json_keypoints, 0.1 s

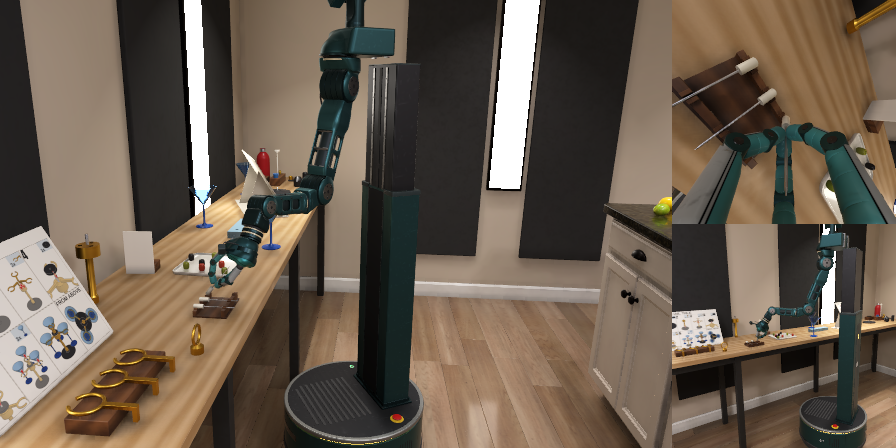R 530 218 58, 54 -29 -79, -6 -95 31, 0, tips 0 -7 152, 10 6 152, -4 3 151. Base. Camera 775 1612 593, -38 -89 -25, -92 39 1
{"arm": {"points": [465.3, 252.6, 153.0, 530.5, 227.3, 55.0, 529.4, 208.3, 61.2], "thumb": [0.0, -7.0, 151.6], "index": [10.1, 5.9, 152.2], "middle": [-4.4, 2.5, 151.3]}, "base": [0.0, 0.0, 0.000]}

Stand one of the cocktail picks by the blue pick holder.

{"arm": {"points": [470.5, 249.5, 170.4, 530.3, 227.1, 68.3, 529.4, 207.9, 74.0], "thumb": [0.0, -5.4, 150.9], "index": [7.9, 4.5, 150.8], "middle": [-2.9, 0.6, 150.2]}}
